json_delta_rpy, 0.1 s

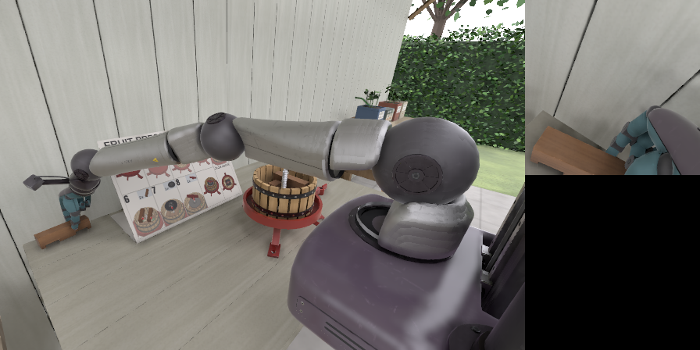R 806 270 796, 1 16 -99, 100 5 2, 10, tips 14 29 124, 17 65 125, 7 43 71, -10 40 63, -21 39 57. Base. Camera 30 362 1233, 58 -70 -41, -75 -66 6

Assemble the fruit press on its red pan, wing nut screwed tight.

{"arm": {"position": {"x": -0.3, "y": -0.3, "z": 15.1}, "rotation": {"roll": 0.0, "pitch": 0.1, "yaw": -1.5}, "grip": 0.00, "thumb": {"thumb_x": 0.6, "thumb_y": 1.7, "thumb_z": -0.5}, "index": {"index_x": 0.5, "index_y": -1.2, "index_z": -0.5}, "little": {"little_x": 0.0, "little_y": 1.0, "little_z": -1.8}}}
